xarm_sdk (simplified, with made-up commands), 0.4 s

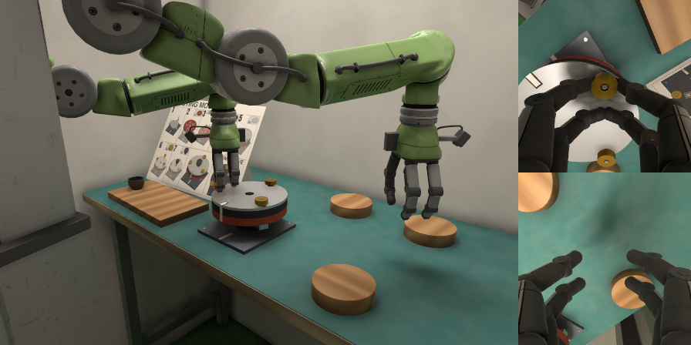R 373 -429 140, 0 0 -100, -84 -55 0, 49, tips 18 -33 147, 18 33 146, -18 33 147, -18 -32 147. L 378 -11 108, 0 0 -100, 73 68 0, 21, tips 19 18 145, 18 -19 146, -18 -4 141, -18 6 141. Base. Camera -304 -528 406, 81 50 -30, 52 -85 -2
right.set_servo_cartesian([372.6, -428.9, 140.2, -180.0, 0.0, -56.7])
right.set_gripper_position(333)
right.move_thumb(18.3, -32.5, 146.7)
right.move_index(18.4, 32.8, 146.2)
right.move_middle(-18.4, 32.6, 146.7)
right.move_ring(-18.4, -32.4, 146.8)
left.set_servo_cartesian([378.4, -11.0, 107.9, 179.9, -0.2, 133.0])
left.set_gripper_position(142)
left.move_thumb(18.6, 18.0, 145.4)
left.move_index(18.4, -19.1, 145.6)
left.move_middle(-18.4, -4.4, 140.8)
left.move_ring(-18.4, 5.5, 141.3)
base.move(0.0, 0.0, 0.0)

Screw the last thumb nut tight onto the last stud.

right.set_servo_cartesian([372.4, -428.7, 140.4, -180.0, 0.0, -56.7])
right.set_gripper_position(335)
right.move_index(18.4, 33.1, 146.2)
right.move_middle(-18.4, 33.0, 146.8)
right.move_ring(-18.4, -32.8, 146.9)
left.set_servo_cartesian([362.5, -14.7, 109.4, 180.1, -0.1, 77.3])
left.set_gripper_position(44)
left.move_thumb(18.6, -7.3, 132.7)
left.move_index(18.4, 18.7, 124.6)
left.move_middle(-18.4, 16.9, 128.0)
left.move_ring(-18.4, -17.2, 127.8)
base.move(-0.1, -0.1, 0.0)
